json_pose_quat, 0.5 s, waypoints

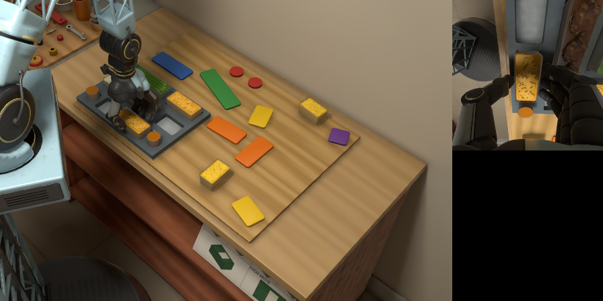R 354 319 70, 0 0 -100, 86 51 0, 51, tips 0 -39 176, 30 36 178, 0 36 178, -30 36 178. Base. Camera 280 -861 1243, 20 63 -75, 96 -28 2
{"arm": {"position": [0.354, 0.319, 0.070], "rotation": [0.001, -0.495, -0.869, 0.001], "gripper": 0.051, "thumb": [0.000, -0.039, 0.176], "index": [0.030, 0.036, 0.178], "middle": [0.000, 0.036, 0.178], "ring": [-0.030, 0.036, 0.178]}, "base": [0.000, 0.000, 0.000]}

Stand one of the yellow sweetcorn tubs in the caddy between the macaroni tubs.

{"arm": {"position": [0.381, 0.283, 0.120], "rotation": [0.000, -0.578, -0.816, -0.001], "gripper": 0.059, "thumb": [0.000, -0.043, 0.176], "index": [0.030, 0.039, 0.178], "middle": [0.000, 0.040, 0.178], "ring": [-0.030, 0.040, 0.178]}}
